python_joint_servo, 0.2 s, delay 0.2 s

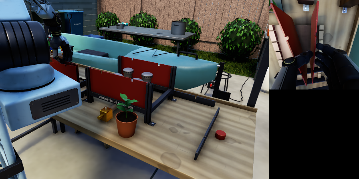R joints -82 52 -35 90 31 41 26, 481 642 145, 15 3 -99, 97 18 16, 5, tips 0 -16 176, 30 13 178, 0 12 179, -30 12 178. Torso joints 669. Base. Camera -96 -614 544, 65 63 -42, 71 -71 3
arm.servo_j([-1.438, 0.911, -0.615, 1.577, 0.548, 0.722, 0.462])
arm.gripper.move(0.005)
arm.move_thumb(0.000, -0.016, 0.176)
arm.move_index(0.030, 0.013, 0.178)
arm.move_middle(0.000, 0.012, 0.179)
arm.move_ring(-0.030, 0.012, 0.178)
torso.move(0.669)
base.move(0.000, 0.000, 0.000)

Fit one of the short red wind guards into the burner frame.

arm.servo_j([-1.436, 0.914, -0.612, 1.577, 0.549, 0.719, 0.461])
arm.gripper.move(0.000)
arm.move_thumb(0.000, -0.003, 0.171)
arm.move_index(0.030, 0.005, 0.176)
arm.move_middle(0.000, 0.004, 0.176)
arm.move_ring(-0.030, 0.005, 0.176)
